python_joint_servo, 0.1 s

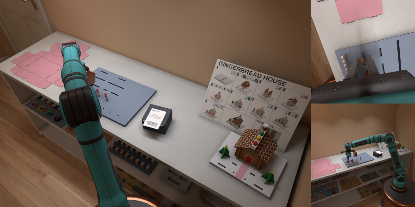R joints -35 15 92 5 67 142, 675 458 61, 4 13 -99, 95 -31 0, 25. Camera -227 -277 959, 66 21 -72, 25 -97 -5
arm.servo_j([-0.618, 0.266, 1.598, 0.087, 1.164, 2.473])
arm.gripper.move(0.025)

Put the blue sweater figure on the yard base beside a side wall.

arm.servo_j([-0.618, 0.268, 1.597, 0.086, 1.165, 2.474])
arm.gripper.move(0.000)
